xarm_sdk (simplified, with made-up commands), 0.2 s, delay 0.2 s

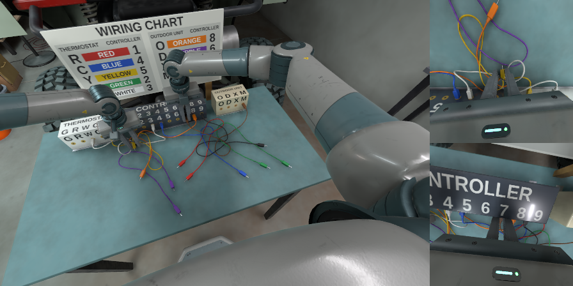R 684 -78 48, 4 0 -100, 0 -100 0, 11. L 632 159 21, 10 2 -100, -15 99 0, 21. Base. Camera 125 -23 632, 55 -18 -82, -32 -95 0
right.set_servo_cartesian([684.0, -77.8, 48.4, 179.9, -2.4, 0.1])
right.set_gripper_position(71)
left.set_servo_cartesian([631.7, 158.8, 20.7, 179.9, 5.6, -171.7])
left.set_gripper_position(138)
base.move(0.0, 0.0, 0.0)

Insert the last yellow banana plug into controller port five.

right.set_servo_cartesian([686.4, -77.8, 49.2, 179.9, -2.9, 0.2])
right.set_gripper_position(0)
left.set_servo_cartesian([632.7, 159.0, 19.6, 179.9, 5.7, -171.6])
left.set_gripper_position(119)
base.move(0.2, 0.0, 0.0)
